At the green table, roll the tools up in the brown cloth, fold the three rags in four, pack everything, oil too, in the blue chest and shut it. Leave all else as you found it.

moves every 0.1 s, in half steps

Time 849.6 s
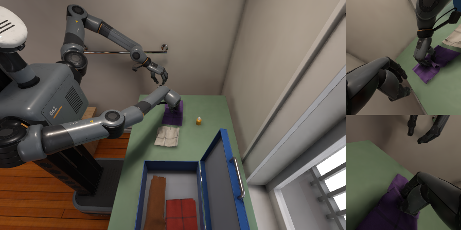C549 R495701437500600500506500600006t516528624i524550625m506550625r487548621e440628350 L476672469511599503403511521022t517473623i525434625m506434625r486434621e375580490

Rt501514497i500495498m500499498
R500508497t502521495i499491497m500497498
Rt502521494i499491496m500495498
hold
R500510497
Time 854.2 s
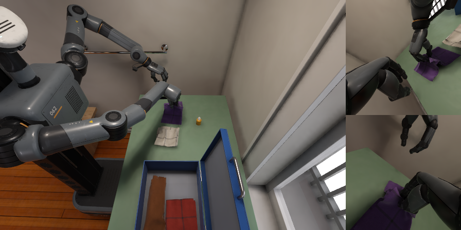C549 R495692437500600500506500600000t516533623i524549624m506551624r487548621e445622344 L476672469511599503403510521022t517473623i525434625m506434625r486434621e375580490

R500492500
R500486500
R499480498
R499474498
R500472500
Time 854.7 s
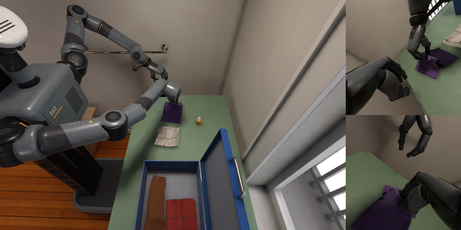C549 R495687437500600500506500600000t516533623i524549624m506551624r487548621e446620342 L476672469511599503403510521022t517473623i525434625m506434625r486434621e375580490

R502472499
R500472500
R499470498
R499470498
R499470498
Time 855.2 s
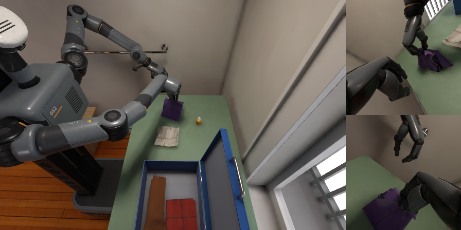C549 R495679437500600500506500600000t516533623i524549624m506551624r487548621e448616340 L476672469511599503403510521022t517473623i525434625m506434625r486434621e375580490

R500472500
R500472497
R500472497500498500500e505480496
R499470498
R497470497
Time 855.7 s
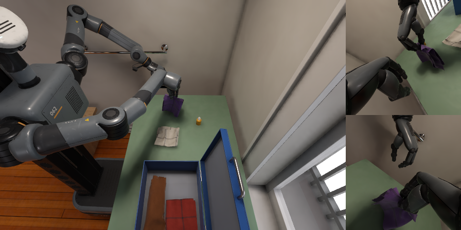C549 R495671437500600500505500600000t516533623i524549624m506551624r487548621e449612338 L476672469511599503403510521022t517473623i525434625m506434625r486434621e374580490

R497474497
R499478498
R499484498
R500490497
hold
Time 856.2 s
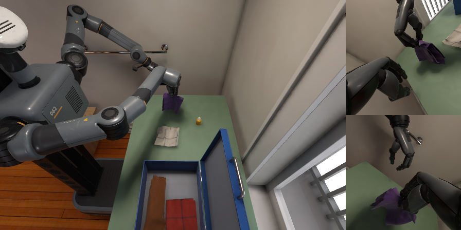C549 R495667436500600500506500600000t516533623i524549624m506551624r487548621e449609337 L476672469511599503403510521022t517473623i525434625m506434625r486434621e374580490

hold
hold
hold
hold
hold
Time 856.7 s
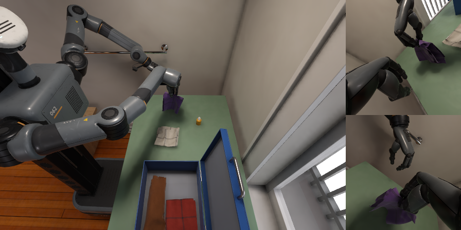C549 R495667436500600500505500600000t516533623i524549624m506551624r487548621e449609337 L476672469511599503403510521022t517473623i525434625m506434625r486434621e374580490

hold
hold
hold
hold
hold
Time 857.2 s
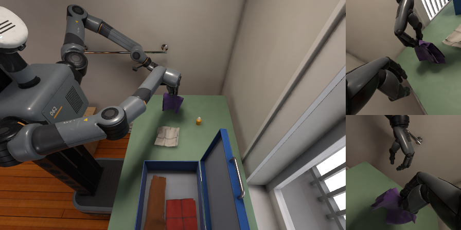C549 R495667436500600500505500600000t516533623i524549624m506551624r487548621e449609337 L476672469511599503403510521022t517473623i525434625m506434625r486434621e374580490

hold
hold
hold
hold
R499496498
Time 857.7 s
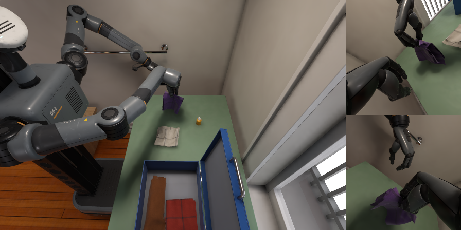C549 R495667436500600500505500600000t516533623i524549624m506551624r487548621e449609337 L476672469511599503403510521022t517473623i525434625m506434625r486434621e374580490

R499494496
R499492493
R500492490
R500490487500498500500
R497486484
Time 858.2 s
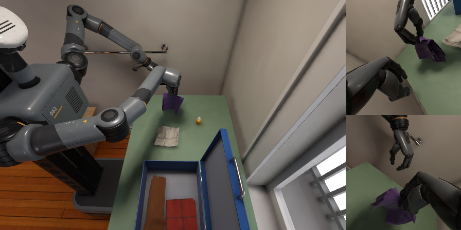C549 R495665433500600500505500600000t516533623i524549624m506551624r487548621e450608334 L476672469511599503403510521022t517473623i525434625m506434625r486434621e374580490

R497484481
R498482478
R498478476500498500500
R497476471
R497476468e505478465
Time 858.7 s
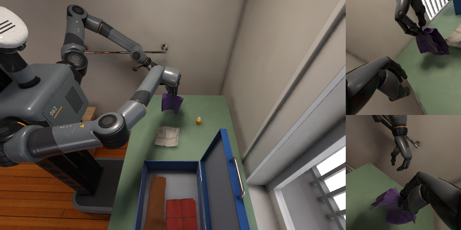C549 R494659427500600500504500600000t516533623i524549624m506551624r487548621e452605326 L476672469511599503403510521022t517473623i525434625m506434625r486434621e374580490

R496476464
R497474459
R497474456
R497474453
R495474450498498501500
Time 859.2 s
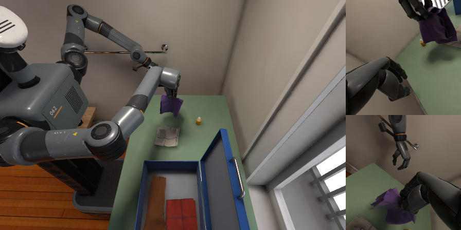C549 R493653415500600500504500600000t516533623i524549624m506551624r487548621e453601314 L476672469511599503403510521022t517473623i525434625m506434625r486434621e375580490

R493474448
R495474447
R494476445e492484450
R494476445e489482449
R495476444
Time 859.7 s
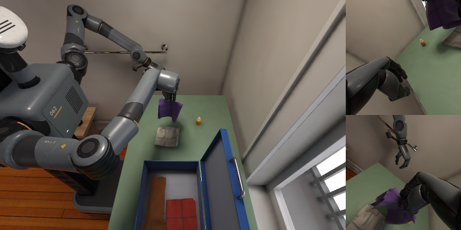C549 R491646401500600500503500600000t516533623i524549624m506551624r487548621e451597300 L476672469511599503403510521022t517473623i525434625m506434625r486434621e375580490

R495478444
R494480443
R494482443
R495484444
R497488443e479490455
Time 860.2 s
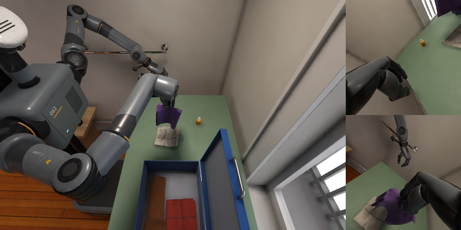C549 R490641386500600500503500600000t516533623i524549624m506551624r487548621e447596287 L476672469511599503403510521022t517473623i525434625m506434625r486434621e375580490

R497490443
R497490443500500500500
R497494443
R500496443
R500498443
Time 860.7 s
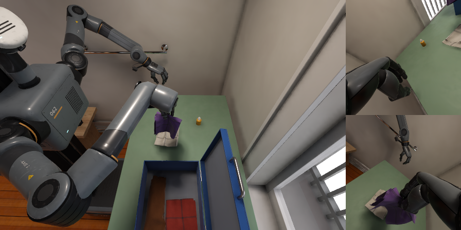C549 R489639370500600500503500600000t516533623i524549624m506551624r487548621e440595275 L476672469511599503403510521022t517473623i525434625m506434625r486434621e374581490

R501496442
R501498442e475498466
R503496441e473494468
R503498441e470494467
R501498442
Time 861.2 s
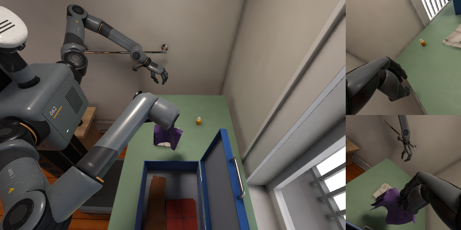C549 R490639355500600500503500600000t516533623i524549624m506551624r487548621e433595266 L476672469511599503403510521022t517473623i525434625m506434625r486434621e375580490

R503498441
R503498441
R504500442
R504500442
R504500442
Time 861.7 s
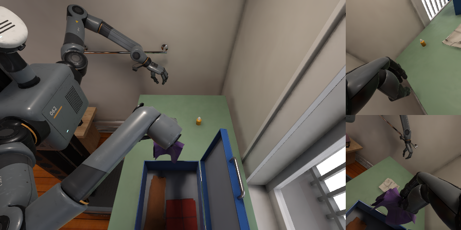C549 R491639339500600500503500600000t516533623i524549624m506551624r487548621e426596259 L476672469511599503403510521022t517473623i525434625m506434625r486434621e375580490

R504498442
R507500440e476494484
R508502441
R511502444
R512502443
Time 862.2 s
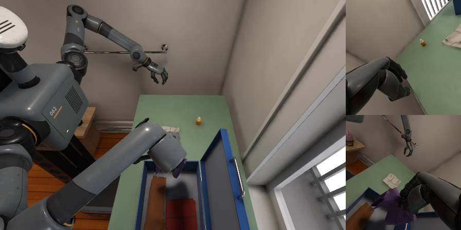C549 R493639323500600500503500600000t516533623i524549624m506551624r487548621e420595255 L476672469511599503403510521022t517473623i525434625m506434625r486434621e375580490

R514504442
R512504446
R507502468
hold
R500500500
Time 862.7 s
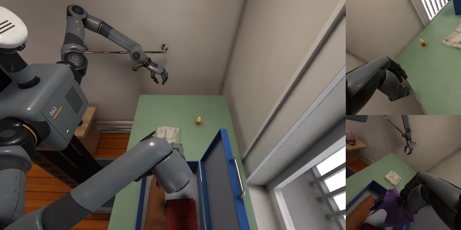C549 R495639314500600500503500600000t516533623i524549624m506551624r487548621e418596253 L476672469511599503403510521022t517473623i525434625m506434625r486434621e375580490

hold
R500500500
R502500496
R506502476
R513506456
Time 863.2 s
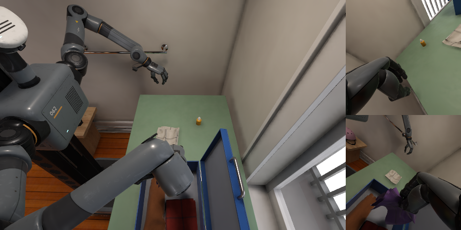C549 R496640311500600500503500600000t516533623i524549624m506551624r487548621e418596253 L476672469511599503403510521022t517473623i525434625m506434625r486434621e375580490

R515508443e492498496
R514508442
R512506443
R514506444
R514508444
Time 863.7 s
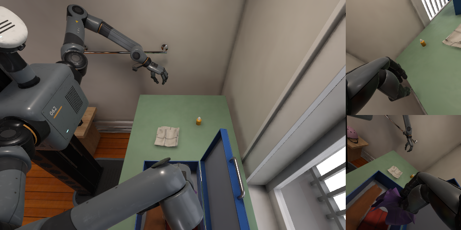C549 R500642296500600500503500600000t516533623i524549624m506551624r487548621e417597253 L476672469511599503403511521022t517473623i525434625m506434625r486434621e375580490

R512510443
R511514444
R510518443
R509522445497500500500
R510522450496500498500e505502503
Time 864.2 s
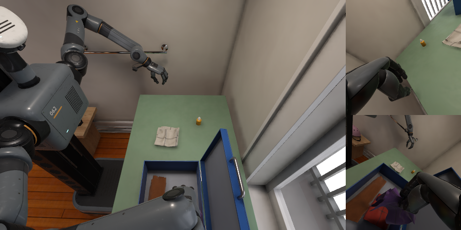C549 R503646281500600499503501600000t516533623i524549624m506551624r487548621e418600253 L476672469511599503403510521022t517473623i525434625m506434625r486434621e375580490

R508524460494500499500
R506522466
R503524472497500500500
R504524476497500500500
R503524482494500499500
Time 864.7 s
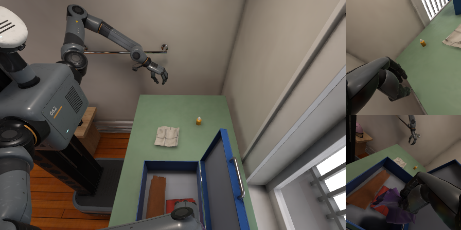C549 R504653273500600496503504600000t516533623i524549624m506551624r487548621e420601254 L476672469511599503403510521022t517473623i525434625m506434625r486434621e375580490

R503524487494500499500
R502522490494500499500
R501520492
R501518494497500500500
R499514496
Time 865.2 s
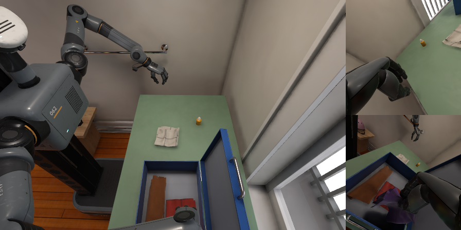C549 R505658270500600492503508600000t516533623i524549624m506551624r487548621e421603254 L476672469511599503403510521022t517473623i525434625m506434625r486434621e375580490

R500510497497500500500
R500508497
R500504500
hold
hold
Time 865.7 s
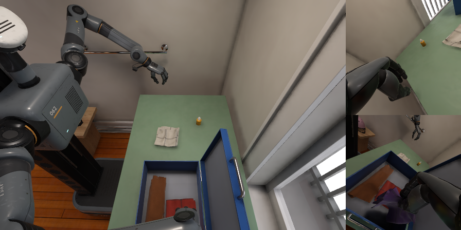C549 R505660270500600491503509600000t516533623i524549624m506551624r487548621e421604254 L476672469511599503403510521022t517473623i525434625m506434625r486434621e375580490

hold
hold
hold
hold
R500502500498500501500
R500504500
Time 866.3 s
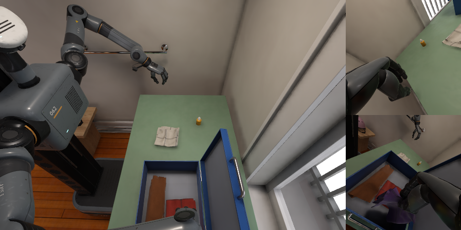C549 R505660270500600491503509600000t516533623i524549624m506551624r487548621e421604254 L476672469511599503403510521022t517473623i525434625m506434625r486434621e375580490

R498508501497500500500
R500510500494502499500
R501514502493502501500
R500518503491500502500
R500522503490500500500
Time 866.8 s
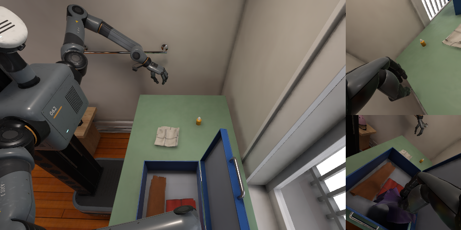C549 R505664270499599485504515599000t516533623i524549624m506551624r487548621e421605254 L476672469511599503403510521022t517473623i525434625m506434625r486434621e375580490

R501524502487500500500
R500522503487500500500
R499522506487500500500e507496502
R501522507487500500500
R502520512487500500500
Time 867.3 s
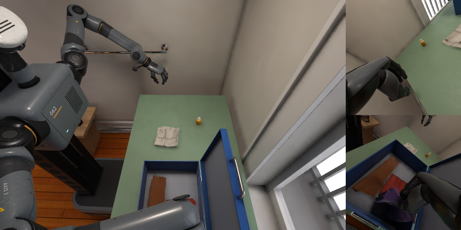C549 R505670271499596473504527596000t516533623i524549624m506551624r487548621e422605255 L476672469511599503403510521022t517473623i525434625m506434625r486434621e375580490

R500520516487500500500
R500518518487500500500
R499518521489500499500
R501518523489500499500
R501520523488500502500
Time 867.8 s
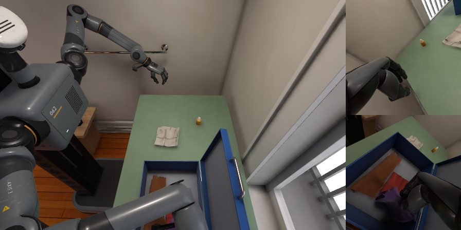C549 R505675276499593463504537593000t516533623i524549624m506550624r487548621e423606256 L476672469511599503403510521022t517473623i525434625m506434625r486434621e375580490

R501520523488500502500
R501520523490498500500
R500520526489498499500
R500520526489500499500
R500522526490500500500
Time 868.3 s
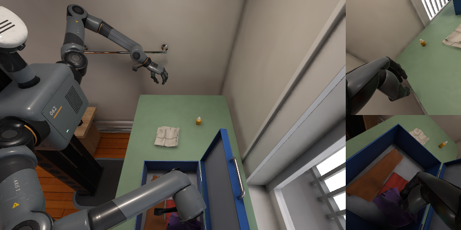C549 R505680282498588453503547588000t516533623i524549624m506550624r487548621e426607258 L476672469511599503403510521022t517473623i525434625m506434625r486434621e375580490

R502522527493500501500
R502520527493500501500
R499520527494500499500
R499520524494500499500
R499520524
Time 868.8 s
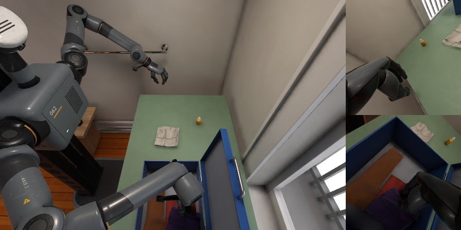C549 R506686289498586448503552586000t516533623i524549624m506550624r487548621e430610261 L476672469511599503403510521022t517473623i525434625m506434625r486434621e375580490

R500518526497500500500
R501518523e512502511
R501516520
R500510516500500500500
R499510511
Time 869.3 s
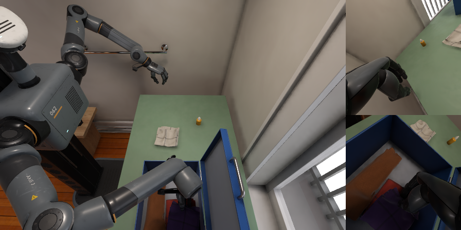C549 R506690294498585447503553585000t516533623i524549624m506550624r487548621e432611264 L476672469511599503403510521022t517473623i525434625m506434625r486434621e375580490

R499508508
hold
hold
R500500500
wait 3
R500500503498500501500t503515495i499494497m500497498r500503500
Rt502504498i501505500m500507500r499511501
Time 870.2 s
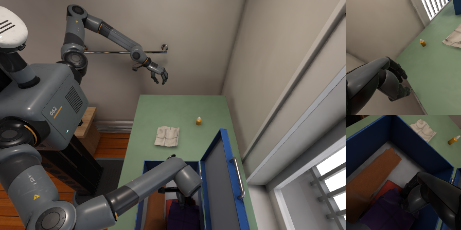C549 R506691295497585447503553585000t516534623i524550624m506551624r487549621e433612265 L476672469511599503403510521022t517473623i525434625m506434625r486434621e375580490

R499500506t501494500i502517501m500513500r499516501
R499500506t501489501i501515500m500517500r498517500
R499500506t500488501i502516500m500514500
R501500504t500494500i501508500m500507500r499507499
R499500506499500498500t500498500
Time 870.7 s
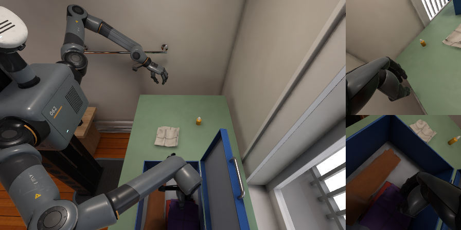C549 R506691296498585447503553585030t517524623i526570625m506570624r485569621e433612265 L476672469511599503403510521022t517473623i525434625m506434625r486434621e375580490

R499500506r500502500
R499502506
R499502506
R499500506
R501498507503500500500
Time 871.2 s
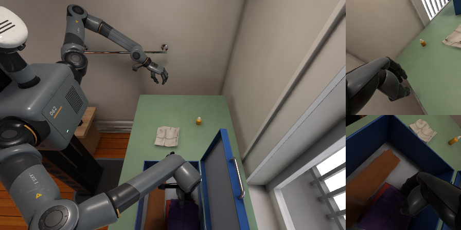C549 R506691298498584447503554584030t517523624i526570625m506570624r485570621e434612266 L476672469511599503403510521022t517473623i525434625m506434625r486434621e375580490

R500498510504500499500
R500498513506500501500
R499496514506500501500
R500492516507500499500
R500488513510500500500
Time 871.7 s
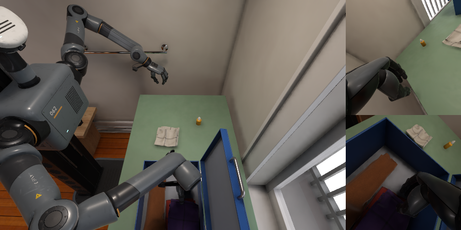C549 R506690302498587452503549587030t517523624i526570625m506570624r485570621e434613266 L476672469511599503403510521022t517473623i525434625m506434625r486434621e375580490

R499482508513500500500
R499472506514500498500
R498462504516500500500
R497454503516500500500
R497452505516500500500
